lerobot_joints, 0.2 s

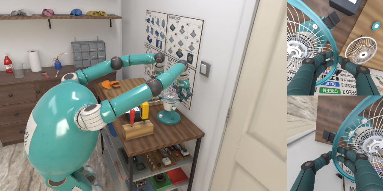R joints 128 36 -91 35 103 -89 -75, 708 -152 222, 20 -3 -98, -17 98 -7, 5, tips 0 -11 145, 12 12 146, -12 11 146. L joints 128 31 -82 44 -87 97 140, 664 77 224, 17 13 -98, -19 98 9, 6, tips 0 12 145, 12 -12 146, -12 -10 146. Torso joints 412. Base. Camera -149 -1028 821, 47 76 -44, 86 -51 3
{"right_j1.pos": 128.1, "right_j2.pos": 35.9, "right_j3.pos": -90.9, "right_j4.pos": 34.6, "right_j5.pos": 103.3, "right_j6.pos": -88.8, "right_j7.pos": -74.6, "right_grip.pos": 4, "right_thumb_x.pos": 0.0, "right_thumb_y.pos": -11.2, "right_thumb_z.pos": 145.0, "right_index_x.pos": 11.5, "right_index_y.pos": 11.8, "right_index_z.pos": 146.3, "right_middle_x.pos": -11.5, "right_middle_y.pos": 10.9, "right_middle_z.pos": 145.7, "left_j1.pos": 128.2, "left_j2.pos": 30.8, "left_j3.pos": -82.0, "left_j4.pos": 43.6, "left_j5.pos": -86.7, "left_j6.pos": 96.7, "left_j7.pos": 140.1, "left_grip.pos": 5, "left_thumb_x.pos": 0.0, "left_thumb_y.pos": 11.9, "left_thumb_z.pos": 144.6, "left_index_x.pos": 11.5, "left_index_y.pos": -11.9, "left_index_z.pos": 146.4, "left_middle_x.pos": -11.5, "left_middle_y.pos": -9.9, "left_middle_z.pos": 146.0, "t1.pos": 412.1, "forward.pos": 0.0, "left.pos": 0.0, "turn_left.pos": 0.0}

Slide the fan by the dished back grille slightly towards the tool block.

{"right_j1.pos": 128.5, "right_j2.pos": 36.1, "right_j3.pos": -91.0, "right_j4.pos": 35.1, "right_j5.pos": 102.9, "right_j6.pos": -89.1, "right_j7.pos": -74.3, "right_grip.pos": 0, "right_thumb_x.pos": 0.0, "right_thumb_y.pos": 14.5, "right_thumb_z.pos": 129.8, "right_index_x.pos": 11.5, "right_index_y.pos": -9.3, "right_index_z.pos": 136.1, "right_middle_x.pos": -11.5, "right_middle_y.pos": -9.2, "right_middle_z.pos": 135.9, "left_j1.pos": 128.7, "left_j2.pos": 30.7, "left_j3.pos": -82.1, "left_j4.pos": 43.2, "left_j5.pos": -86.8, "left_j6.pos": 97.3, "left_j7.pos": 139.9, "left_grip.pos": 0, "left_thumb_x.pos": 0.0, "left_thumb_y.pos": -12.8, "left_thumb_z.pos": 130.4, "left_index_x.pos": 11.5, "left_index_y.pos": 10.4, "left_index_z.pos": 135.9, "left_middle_x.pos": -11.5, "left_middle_y.pos": 11.4, "left_middle_z.pos": 135.4, "t1.pos": 412.5, "forward.pos": 0.0, "left.pos": -0.1, "turn_left.pos": 0.0}
